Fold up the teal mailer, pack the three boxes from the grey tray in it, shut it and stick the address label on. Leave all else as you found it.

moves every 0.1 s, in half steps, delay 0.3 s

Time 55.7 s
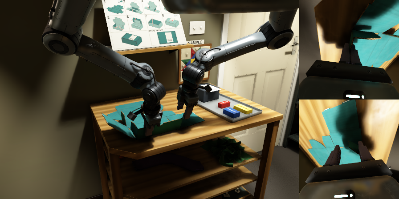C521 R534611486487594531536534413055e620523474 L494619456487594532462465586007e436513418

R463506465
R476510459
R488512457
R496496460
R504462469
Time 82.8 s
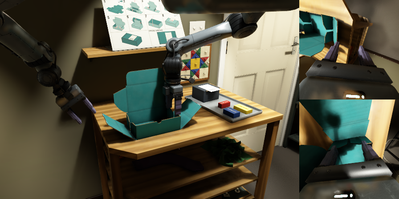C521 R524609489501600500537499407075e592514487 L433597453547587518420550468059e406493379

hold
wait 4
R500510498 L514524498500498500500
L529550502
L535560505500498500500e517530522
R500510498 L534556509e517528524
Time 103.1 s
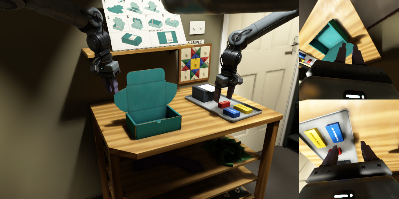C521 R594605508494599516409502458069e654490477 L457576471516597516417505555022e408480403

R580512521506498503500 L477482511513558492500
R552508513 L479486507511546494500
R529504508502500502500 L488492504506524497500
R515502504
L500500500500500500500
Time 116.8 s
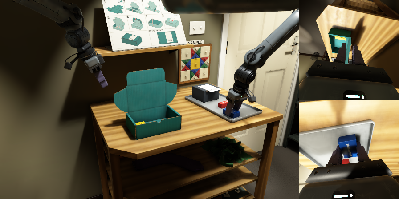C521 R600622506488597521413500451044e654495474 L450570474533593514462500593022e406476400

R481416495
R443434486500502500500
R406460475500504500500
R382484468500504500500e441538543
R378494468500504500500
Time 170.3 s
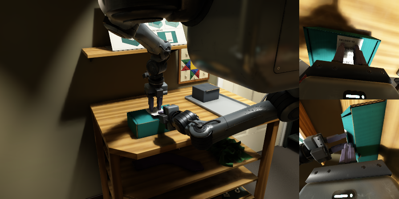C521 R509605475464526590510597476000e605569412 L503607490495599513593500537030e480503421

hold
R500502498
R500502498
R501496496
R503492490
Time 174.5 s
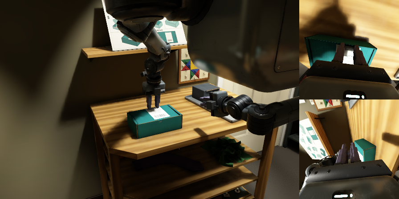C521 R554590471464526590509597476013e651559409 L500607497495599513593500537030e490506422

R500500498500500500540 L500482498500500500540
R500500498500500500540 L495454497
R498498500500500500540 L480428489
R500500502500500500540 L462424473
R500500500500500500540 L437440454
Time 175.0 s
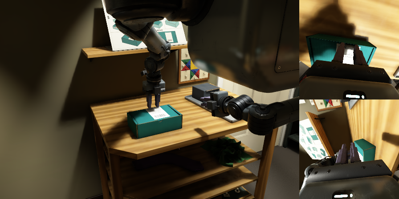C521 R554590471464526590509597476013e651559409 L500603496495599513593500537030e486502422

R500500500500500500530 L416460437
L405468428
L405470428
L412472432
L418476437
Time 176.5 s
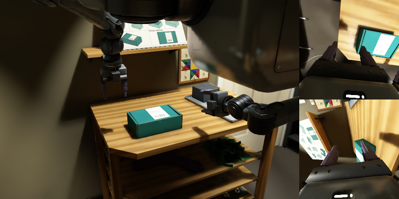C521 R554590471464526590509597476070e651559409 L461581467495599513593500537070e436481398

hold
hold
hold
hold
hold
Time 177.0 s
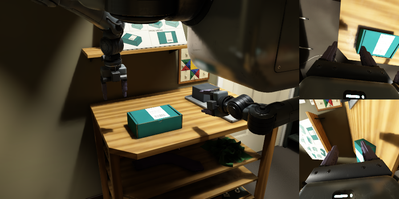C521 R554590471464526590509597476070e651559409 L461581467495599513593500537070e436481398

done
